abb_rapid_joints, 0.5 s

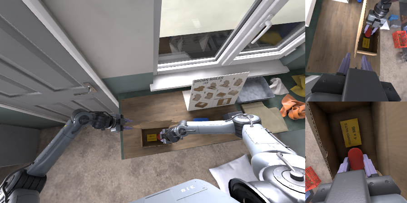R joints 28 40 -89 99 -30 -42 39, 255 -108 50, 9 21 -97, 98 -21 5, 43. L joints 36 41 -58 100 -68 -8 27, 375 88 229, -13 -56 -82, -98 20 1, 36. Torso joints 707. Base. Head -17 69. Camera 214 -16 964, 35 -10 -93, -29 -96 0
T_ROB_R: MoveAbsJ [27.8,39.6,-89.4,99.0,-30.5,-41.9,38.5], vmax, fine, tool0;
T_ROB_R: g_MoveTo 43.3;
T_ROB_L: MoveAbsJ [35.5,41.2,-58.1,100.2,-68.5,-8.3,27.4], vmax, fine, tool0;
T_ROB_L: g_MoveTo 35.6;
Set_torso [706.8];
Set_base [0.0,0.0,0.0];
Set_head [-16.6,68.8];

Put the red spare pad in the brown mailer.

T_ROB_R: MoveAbsJ [27.0,38.3,-90.2,95.3,-27.5,-40.2,36.0], vmax, fine, tool0;
T_ROB_R: g_MoveTo 56.3;
